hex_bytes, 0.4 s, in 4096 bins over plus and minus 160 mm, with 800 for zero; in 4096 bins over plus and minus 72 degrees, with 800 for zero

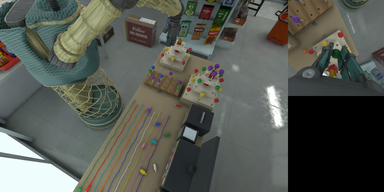R 210 665 860, 2 100 4, -27 -3 96, 23. Base. Camera 1704, 2 86 51, 100 -2 0

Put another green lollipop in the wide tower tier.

77985889C7FC8017BDD2C800800800
